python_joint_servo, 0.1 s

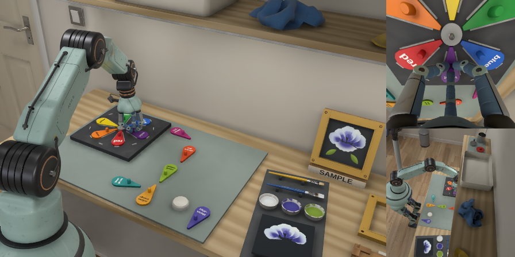R joints -18 51 71 -9 51 52, 580 175 52, 2 -8 -100, 88 -47 6, 8, tips 0 -11 145, 11 7 146, -11 6 146. Torso joints 282. Base. Camera -472 -698 912, 73 42 -54, 50 -86 1
arm.servo_j([-0.317, 0.891, 1.247, -0.163, 0.888, 0.916])
arm.gripper.move(0.008)
arm.move_thumb(0.000, -0.011, 0.145)
arm.move_index(0.011, 0.007, 0.146)
arm.move_middle(-0.011, 0.006, 0.146)
torso.move(0.282)
base.move(0.000, 0.000, 0.000)

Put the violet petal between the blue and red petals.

arm.servo_j([-0.317, 0.881, 1.250, -0.164, 0.896, 0.915])
arm.gripper.move(0.015)
arm.move_thumb(0.000, -0.015, 0.145)
arm.move_index(0.015, 0.009, 0.146)
arm.move_middle(-0.014, 0.009, 0.146)
